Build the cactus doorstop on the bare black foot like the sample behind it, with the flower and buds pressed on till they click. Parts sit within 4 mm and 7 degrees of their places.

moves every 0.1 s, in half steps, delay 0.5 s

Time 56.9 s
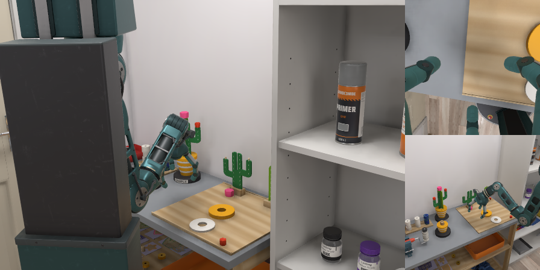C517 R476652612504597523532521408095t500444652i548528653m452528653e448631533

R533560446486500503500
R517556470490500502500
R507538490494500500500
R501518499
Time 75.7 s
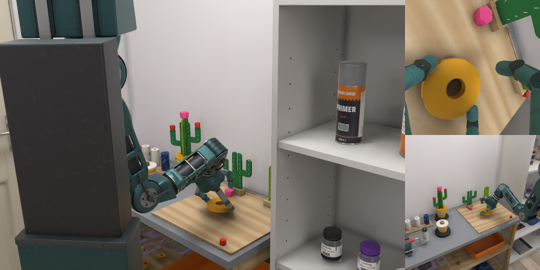C517 R512666607540579547591469473089t500440652i538522652m453527653e456630533

R425474572500492503500t500504500m505495500
R425478572500492503500i502501500m505496500
R425480572501492501500t500504500i502501500m505496500
R425484572500494500500m505496500
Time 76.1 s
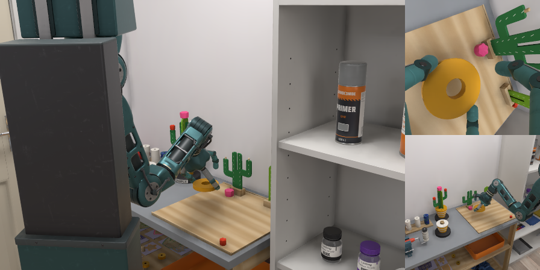C517 R499653619539579548592469476087t500440652i537521652m453527653e455628540

R424484574500494500500t500505500i499500500m506495500
R424486574501492501500t500507500i498499499m507494499
R422488572501492501500t500508500i497498499m508493499
R422492572501494501500t500507500i498499500m507493499
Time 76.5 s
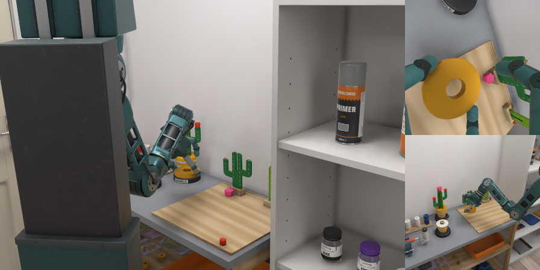C517 R483647634536579550593470481088t500440652i538522652m453527653e453626549

R422494575501494501500t500506500m506493499
R428504569501494501500t500505501i502501501m506495500
R433514563501494501500t500504501m505496500
R454526544500494500500t500504500i503502500m505496500
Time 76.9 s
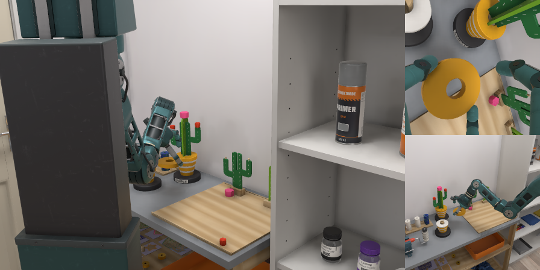C517 R467644650533579551594470485088t500440652i538522652m453527653e449621560

R475530524t500504500m505496500
R493522507i501500500m505495500
R499508501t500507500i498499500m507494500
Rt500510500i495497499m509492499
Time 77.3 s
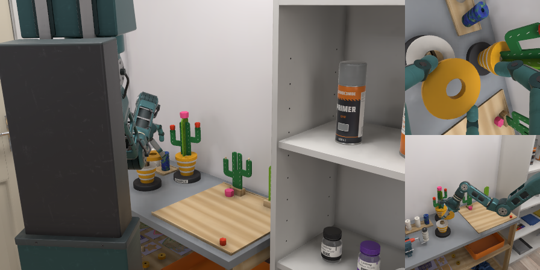C517 R450644666531579553595470489087t500440652i537521652m453527652e444615571

Rt500509500m509492499
Rt500507500i498499500m508492499
R501504499501500499500t500505500i501501500m507493499
R501510499503500497500t500504500i503502501m506494500
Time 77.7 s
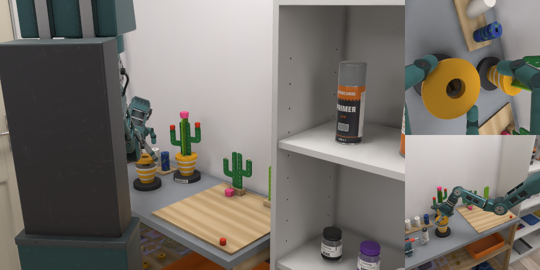C517 R443649672530579553595470491089t500440652i539523652m453527653e441611575

R499520499i503502501m505495500
R499526499t500503500i503502501m505496500
R500518500t500504500i502501500m505496499
R500506500t500505500i500500499m506495499
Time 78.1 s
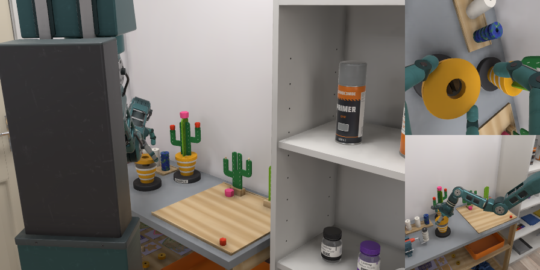C517 R443649672529579554595470491085t500441652i535520651m453527653e441612575

R500500500t500506500i498499499m507494499
Rm507493499
Rt500505500m505495500
Rt500502500i500500501m502498500
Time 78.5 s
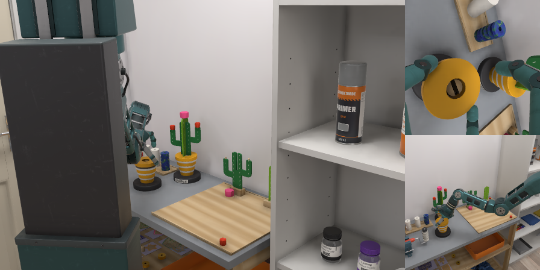C517 R443653672531578555595469491088t500440652i538522652m453527653e441613574

Rt500499500i501501500m499500500
Rt500498500i502501500m499501500
Rt500498500i503502500m498501500
Rt500498500i504502500m498501500
Rt500495500i506504500m496503500
Rt500491500i515509500m491505500
Rt500493500i516509500
Rt500498500
Rt500503500
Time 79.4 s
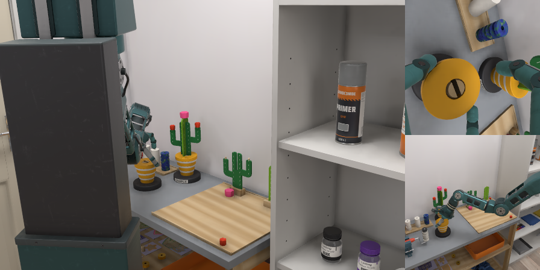C517 R443654672530578555595469491091t500438652i539522652m452528652e441613574

hold
hold
hold
R500498500
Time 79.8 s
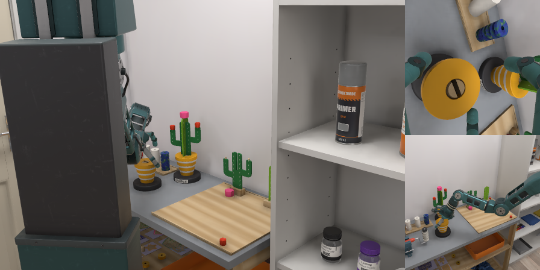C517 R443654672530578555595469491112t500430652i551530652m445532653e441613574

R500484500
R500468500
R500472500
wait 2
R500500500
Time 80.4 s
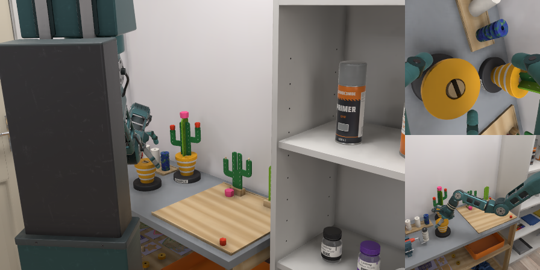C517 R443654672530578555595469491116t500433652i557533652m443533652e441613574

R500498500t500504500i497498500m502499500
R504482498t500510500i492495500m507496500
R510462495501502499500t500513500i488493500m510494500
R529446486503504500500i488493501m510494500
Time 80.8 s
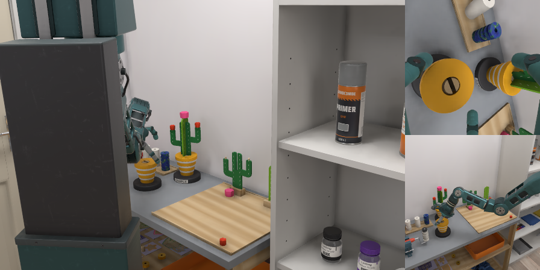C517 R443649672530578555595469491116t500433652i557533652m443533652e441612575

R553444472501508499500i489493501m510494500
R572452460501510499500t500503500i489494500m510494500
R583466454501510499500t500504500i495497500m510494500
R590476453501510499500t500506500i496497500m504498500
R592482454501510499500t500511500i497498500m504497500
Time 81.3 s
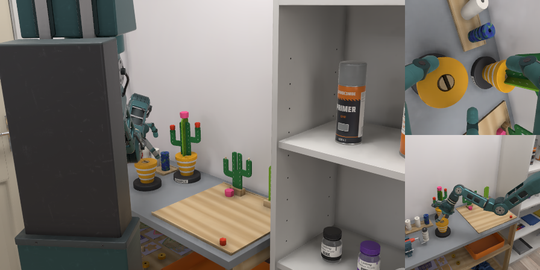C517 R445644671531578555595469490097t500444652i548528652m450529652e441612575

R593486453501510499500t500502500
R593488453501510499500t500504499i491495498m509495498
R593492453500510497500t500503500i499499500m502499500
R592494454500510497500t500504500i497499500m503499500
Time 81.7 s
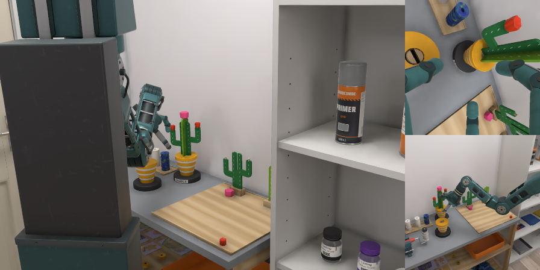C517 R461634663535577554594469484077t500449652i538522652m461523652e447614572

R592496454501510499500t500508499i494497499m507496499
R593496455501510499500t500502500i502501500m499501500
R595500457500510497500
R596504461503510497500t500498501m495503501
